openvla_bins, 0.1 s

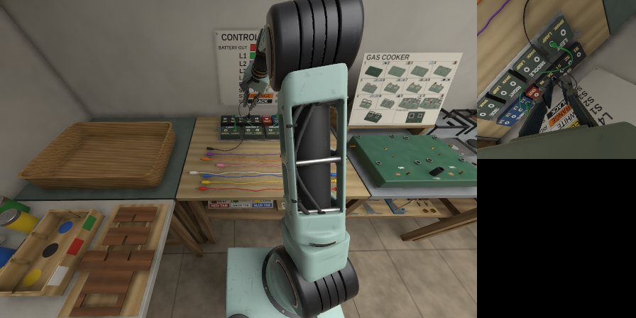R 49 -255 742, -15 32 93, -88 -48 2, 21. Base. Camera 564, 0 -65 -76

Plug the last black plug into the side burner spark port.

122 133 123 121 127 141 39 128 128 128
